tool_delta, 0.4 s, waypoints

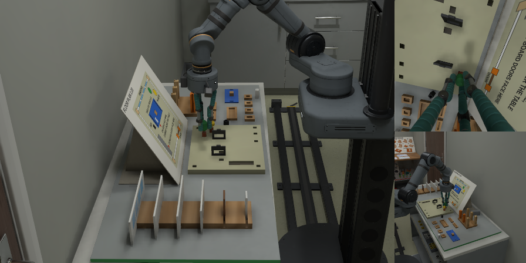R -9 885 1645, 0 100 -1, -58 -1 -81, 22. Base. Camera 958, -2 48 87, 100 4 0

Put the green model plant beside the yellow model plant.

R500500501500500500510 B500500500
